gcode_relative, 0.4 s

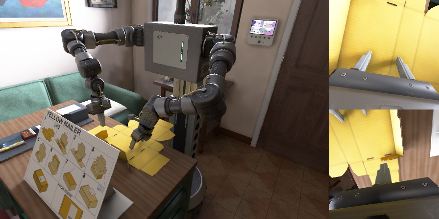R 478 -154 96, 0 13 -99, 100 0 0, 0. L 413 18 18, 0 -43 -90, -100 0 0, 70. Base. Camera 997 585 629, -73 -51 -46, -58 81 4

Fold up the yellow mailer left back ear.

T1 G91 G1 X-86.6 Y-50.1 Z-25.8 A-3.1 B0.0 C-0.6 S0.5
T2 G91 G1 X0.0 Y0.0 Z0.0 A0.0 B0.0 C0.0 S69.8
